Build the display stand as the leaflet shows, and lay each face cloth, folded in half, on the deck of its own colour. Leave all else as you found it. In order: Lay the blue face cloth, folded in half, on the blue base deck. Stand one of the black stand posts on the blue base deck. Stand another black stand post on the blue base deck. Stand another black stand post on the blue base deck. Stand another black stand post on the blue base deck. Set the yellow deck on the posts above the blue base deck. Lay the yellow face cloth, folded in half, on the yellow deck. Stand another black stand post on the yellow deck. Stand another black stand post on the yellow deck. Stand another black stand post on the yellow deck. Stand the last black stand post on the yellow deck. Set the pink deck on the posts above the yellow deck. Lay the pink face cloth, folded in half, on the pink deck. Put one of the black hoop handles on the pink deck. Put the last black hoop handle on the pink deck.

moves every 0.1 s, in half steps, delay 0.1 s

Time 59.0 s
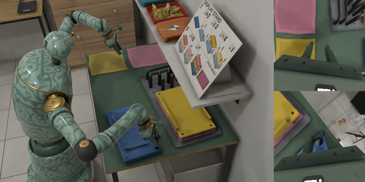C542 R504791474541591491478500402038e430741428 L453769637542591501501501400039e376726685

R490480501 L517500476500496500500
R488472501 L526502467498494498500
R486466502 L533502458498492498500
R484462504 L539500453500490500500
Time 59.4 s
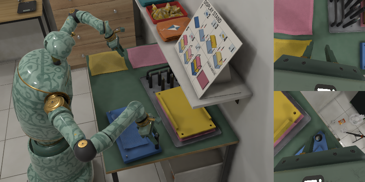C542 R502786475542591491478500402038e429740427 L458769631542591502505500400039e382723682

R482458504 L539502451500490500500
R482460504 L539502451500492498500
R483460506 L539502451500492498500
R483460506e498482500 L539502451500490498500
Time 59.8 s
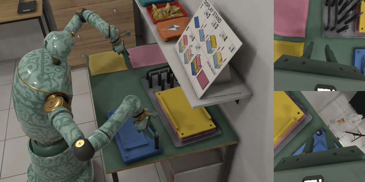C542 R498778476542591491479500402038e427738427 L466770622542591505512500401039e396718675

R487464512500496500500 L539504451500490498500
R492468521500492500500 L539506453500492500500
R498474534500488500500 L539510453500492500500
R505480542500484500500 L539512453500492498500
